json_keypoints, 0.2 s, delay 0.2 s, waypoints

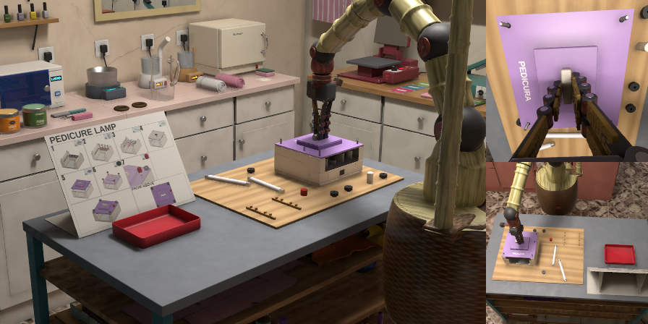R 644 -275 153, 1 -1 -100, -99 14 -1, 15. Base. Camera -692 1731 844, 61 -73 -31, -77 -64 0
{"arm": {"points": [642.8, -274.1, 273.3, 661.5, -277.4, 153.5, 626.3, -272.6, 153.1]}, "base": [0.0, 0.0, 0.000]}

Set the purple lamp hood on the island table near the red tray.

{"arm": {"points": [642.1, -269.9, 306.5, 652.9, -272.1, 186.6, 633.0, -269.3, 186.5]}, "base": [0.5, 0.7, 0.000]}
